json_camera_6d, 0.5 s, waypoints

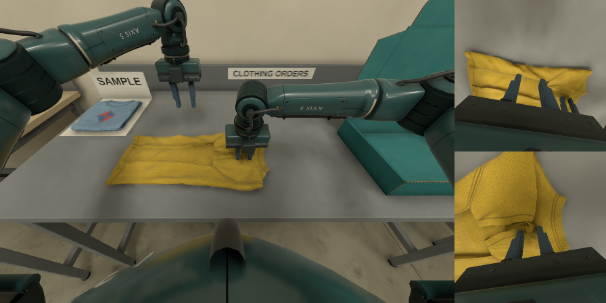R 52 13 493, 1 56 83, 100 -2 0, 27. L -130 -153 497, 0 73 68, 100 -1 0, 36. Base. Head 0 45. Camera 380, 0 -71 -71
{"right": {"position": [0.052, 0.013, 0.493], "rotation": [-0.013, -0.827, 0.562, 1.000, -0.017, -0.002], "gripper": 0.027}, "left": {"position": [-0.130, -0.153, 0.497], "rotation": [-0.006, -0.684, 0.729, 1.000, -0.005, 0.004], "gripper": 0.036}, "base": [0.000, 0.000, 0.000], "head": [-0.001, 0.787]}

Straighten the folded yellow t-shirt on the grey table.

{"right": {"position": [0.051, 0.013, 0.494], "rotation": [-0.013, -0.827, 0.562, 1.000, -0.017, -0.002], "gripper": 0.019}, "left": {"position": [-0.130, -0.153, 0.497], "rotation": [-0.006, -0.685, 0.728, 1.000, -0.006, 0.002], "gripper": 0.036}, "base": [0.000, 0.000, 0.000], "head": [-0.001, 0.787]}
